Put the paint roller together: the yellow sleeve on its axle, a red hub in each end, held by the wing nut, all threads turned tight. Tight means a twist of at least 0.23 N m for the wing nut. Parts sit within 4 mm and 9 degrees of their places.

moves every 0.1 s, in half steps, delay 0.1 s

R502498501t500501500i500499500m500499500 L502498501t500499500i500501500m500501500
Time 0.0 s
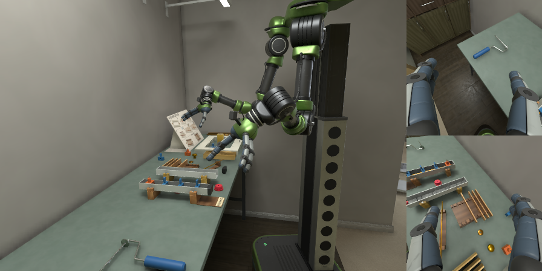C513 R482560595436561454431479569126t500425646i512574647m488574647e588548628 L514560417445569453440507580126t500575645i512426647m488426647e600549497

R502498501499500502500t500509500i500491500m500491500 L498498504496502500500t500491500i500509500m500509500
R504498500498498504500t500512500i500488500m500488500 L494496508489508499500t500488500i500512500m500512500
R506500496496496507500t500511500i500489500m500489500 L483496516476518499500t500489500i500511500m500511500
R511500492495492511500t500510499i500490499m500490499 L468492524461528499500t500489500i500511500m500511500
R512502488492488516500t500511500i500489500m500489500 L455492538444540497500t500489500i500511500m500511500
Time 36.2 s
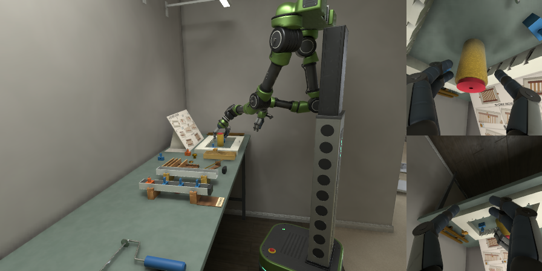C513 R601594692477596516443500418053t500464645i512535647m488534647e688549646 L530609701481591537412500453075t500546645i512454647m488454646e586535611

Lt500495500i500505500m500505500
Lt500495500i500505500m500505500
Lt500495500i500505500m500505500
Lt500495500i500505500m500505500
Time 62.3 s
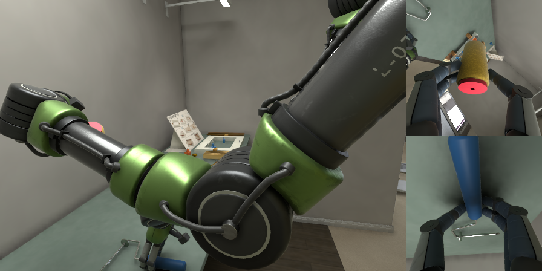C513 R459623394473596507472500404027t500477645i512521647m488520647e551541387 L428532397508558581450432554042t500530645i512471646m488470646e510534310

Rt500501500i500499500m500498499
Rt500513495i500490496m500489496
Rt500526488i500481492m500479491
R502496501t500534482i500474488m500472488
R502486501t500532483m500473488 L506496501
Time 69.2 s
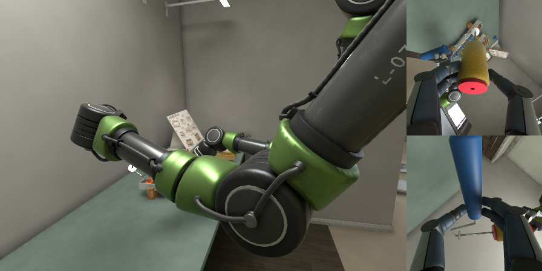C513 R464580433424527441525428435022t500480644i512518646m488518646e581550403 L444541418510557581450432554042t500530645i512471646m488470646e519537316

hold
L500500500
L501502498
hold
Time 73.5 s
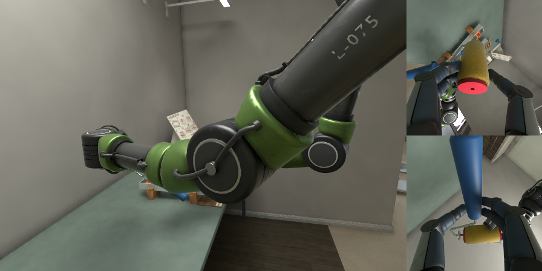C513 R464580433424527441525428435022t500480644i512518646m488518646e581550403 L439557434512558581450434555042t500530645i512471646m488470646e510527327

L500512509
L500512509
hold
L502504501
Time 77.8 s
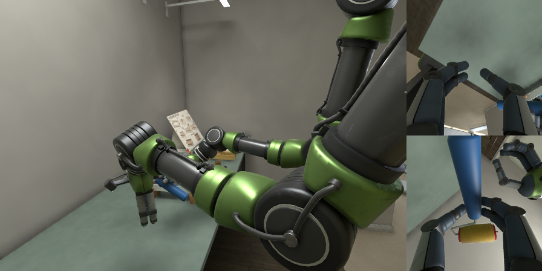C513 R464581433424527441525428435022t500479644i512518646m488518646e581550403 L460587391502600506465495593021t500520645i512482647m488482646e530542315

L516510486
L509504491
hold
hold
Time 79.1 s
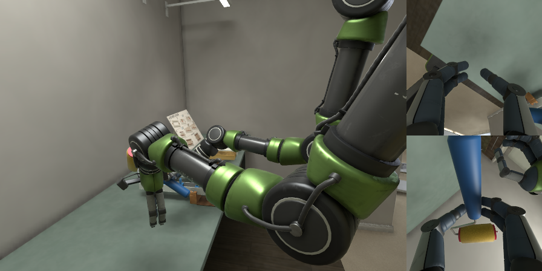C513 R466581441424527441525428435022t500479644i512518646m488518646e583550411 L465589397501600500465500594021t500520645i512481647m488481646e534543323

B501472500
B501470500
B502467500
B502463499
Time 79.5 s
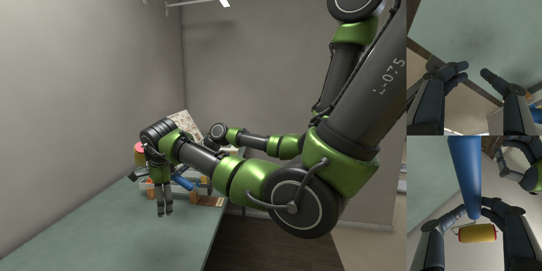C513 R469580451424527441525428435022t500479644i512518646m488518646e585550420 L468589407501600500465500594021t500520645i512481647m488481646e537543331

B502459500
B502457500
B502455500
B502452500
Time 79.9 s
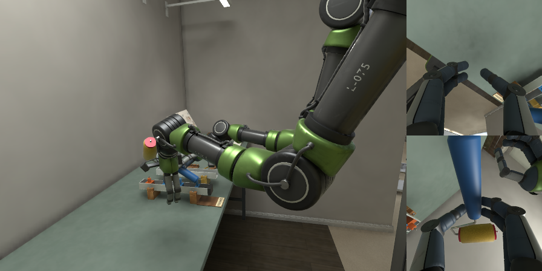C513 R474581473424527441525428435022t500479644i512518646m488518646e591550442 L472590429501600500466500594021t500520645i512481647m488481646e542543353

B502450500
B503448500
B503446500
B503444500
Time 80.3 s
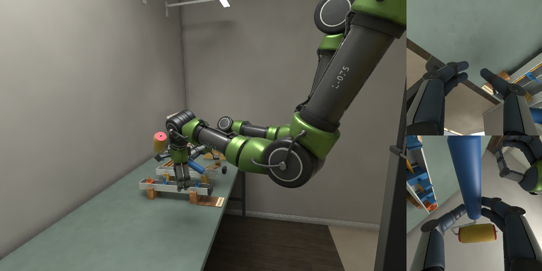C513 R479580491424527441525428435022t500479644i512518646m488518646e595550458 L477589447501600500466500594021t500520645i512481647m488481646e546543370

B503441500
B503439500
B502438500
B502437500
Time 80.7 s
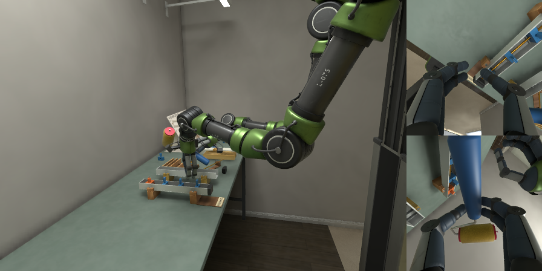C513 R485581517424527441525428435022t500479644i512518646m488518646e601550483 L484589473501600500465500594021t500520645i512481647m488481646e552543395

B503435500
B504433499
B504433500
B503433500
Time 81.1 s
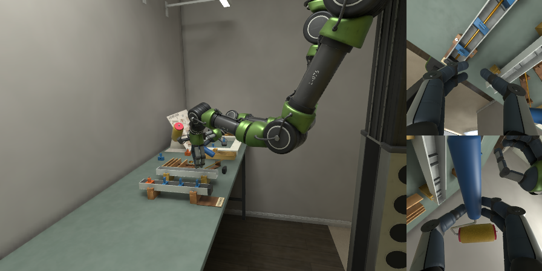C513 R492580545424527441525428435022t500479644i512518646m488518646e608550511 L491589501501600500466500594021t500520645i512481647m488481646e559543422

B503432500
B503431500
B503431500
B503431500
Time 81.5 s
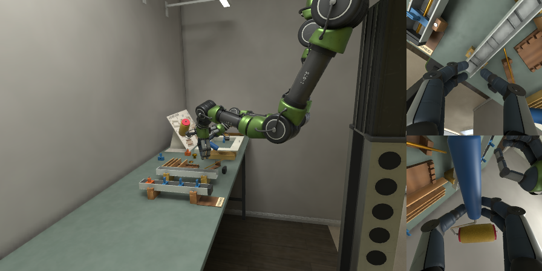C513 R501580578424527441525428435022t500479644i512518646m488518646e617550547 L499589533501600500466500594021t500520645i512481647m488481646e569543459

B503432500
B503432500
B503432500
B504433500
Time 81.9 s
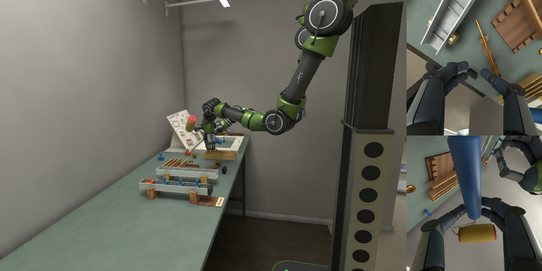C513 R507581603424527441525428435022t500479644i512518646m488518646e623550569 L505589559501600500466500594021t500520645i512481647m488481646e574543481

B504434499
B503435499
B503436500
B503437500
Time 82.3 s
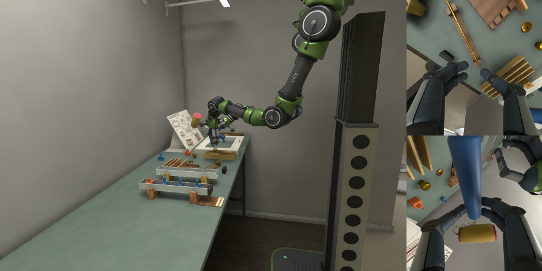C513 R514581632424527441525428435022t500479644i512518646m488518646e630550598 L513589588501600500466500594021t500520645i512481647m488481646e581543509

B503439500
B503441500
B503443500
B503445500
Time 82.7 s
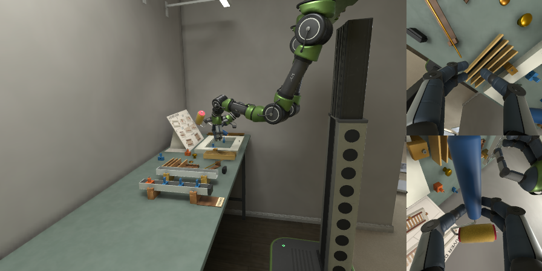C513 R521581661424527441525428435022t500479644i512518646m488518646e638550630 L520589616501600500466500594021t500520645i512481647m488481646e590544541

B503447500
B503449500
B502451500
B502454500
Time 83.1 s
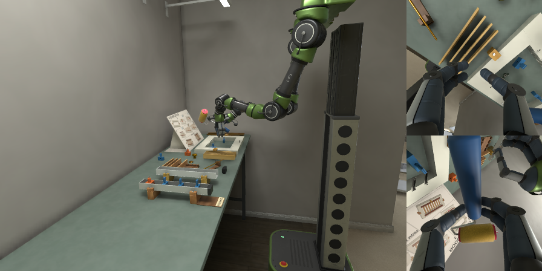C513 R527581683424527441525428435022t500479644i512518646m488518646e644551652 L525589638501600500466500594021t500520645i512481647m488481646e595544563

B502457500
B502460500
B502463500
B502466500
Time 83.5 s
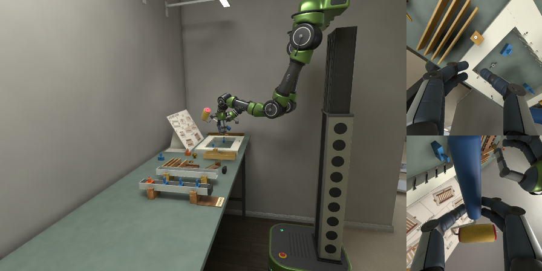C513 R531580698424527441525428435022t500479644i512518646m488518646e648551665 L529589654501600500466500594021t500520645i512481647m488481646e599544577

B502468500
B501471500
B501475500
B501479500
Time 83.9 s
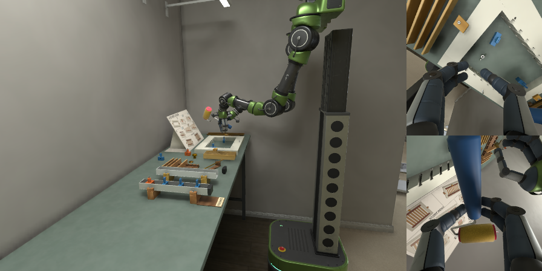C513 R534581711424527441525428435022t500479644i512518646m488518646e651551679 L533589667501600500466500594021t500520645i512481647m488481646e602544590

B501482500
B501485500
B501489500
B500493500
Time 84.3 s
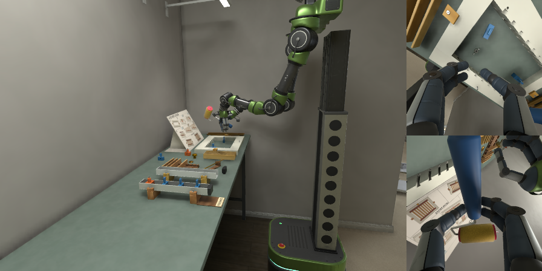C513 R536580719424527441525428435022t500479644i512518646m488518646e653551688 L535589675501600500466500594021t500520645i512481647m488481646e605544599

B500496500
hold
hold
hold
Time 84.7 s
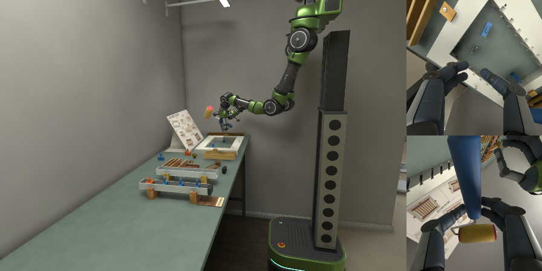C513 R536580720424527441525428435022t500479644i512518646m488518646e654551689 L535589675501600500466500594021t500520645i512481647m488481646e605544600

hold
hold
L504510497
L504524495
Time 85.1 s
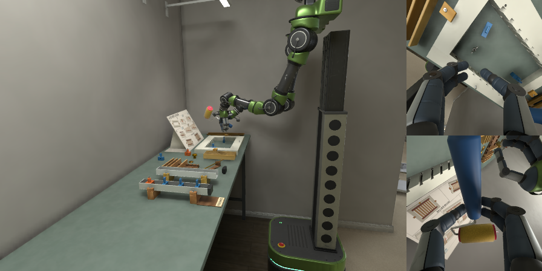C513 R536580720424527441525428435022t500479644i512518646m488518646e654551689 L535589676501600500466500594021t500520645i512481647m488481646e605544600

L508550493
L509572491
L512588490
L512592490501498503500
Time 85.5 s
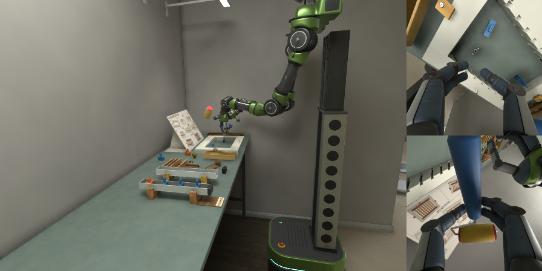C513 R536580720424527441525428435022t500479644i512518646m488518646e654551689 L536598675501600500466500594021t500520645i512481647m488481646e606544600

L512578490
L511558492
L507532495
L504514497
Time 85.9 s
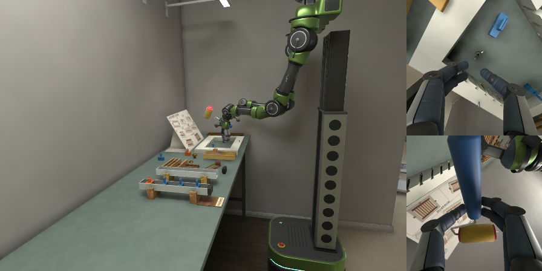C513 R536580720424527441525428435022t500479644i512518646m488518646e654551689 L537610674500600500465500594021t500520645i512481647m488481646e607545598

hold
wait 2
L501506498
L501516498
L501530498
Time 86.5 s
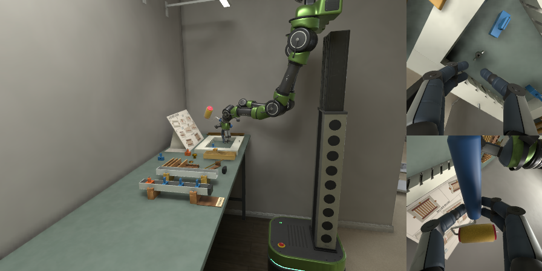C513 R536580720424527441525428435022t500479644i512518646m488518646e654551689 L537612674500600500465500594021t500520645i512481647m488481646e607545598

L500542496
L500548496
L502548496
L502540496
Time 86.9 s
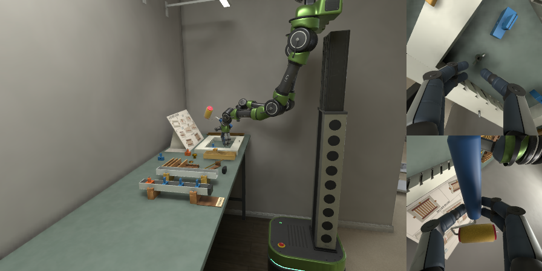C513 R536580720424527441525428435022t500479644i512518646m488518646e654551689 L537617674500600500465500594021t500520645i512481647m488481646e606544599

L502530496
L502518496
hold
hold
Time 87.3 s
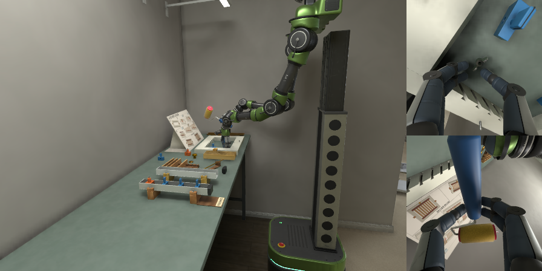C513 R536580720424527441525428435022t500479644i512518646m488518646e654551689 L537623674500600500465500594021t500520645i512481647m488481646e605544600

L503500499
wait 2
Lt500496500i500505500m500504500
hold
Lt500496500i500505500m500504500
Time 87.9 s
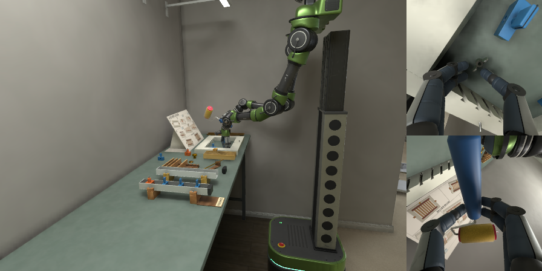C513 R536580720424527441525428435022t500479644i512518646m488518646e654551689 L537623674500600500465500594018t500518645i512483647m488483646e605544600

Lt500496500i500505500m500504500
Lt500496500i500505500m500504500
Lt500496500i500505500m500504500
Lt500496500i500505500m500504500
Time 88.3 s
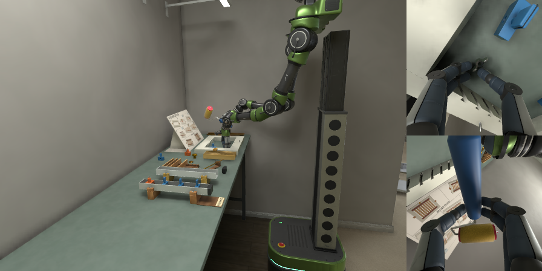C513 R536580720424527441525428435022t500479644i512518646m488518646e654551689 L537623674500600500465500594010t500514645i512488647m488487646e605544600

Lt500496500i500505500m500504500
Lt500496500i500505500m500505500
Lt500495500m500505500
L502494496m500505500
